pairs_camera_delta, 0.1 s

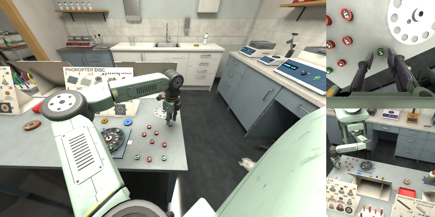R 41 65 616, 0 77 64, 53 -55 65, 38. Base. Head -34 40. Camera 493, 0 -76 -64

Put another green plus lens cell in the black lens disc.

position x=+0 y=+9 z=+8 rotation rx=-0.1 ry=+0.0 rz=+0.0 | base forward=+0 left=+0 turn_left=+0.0
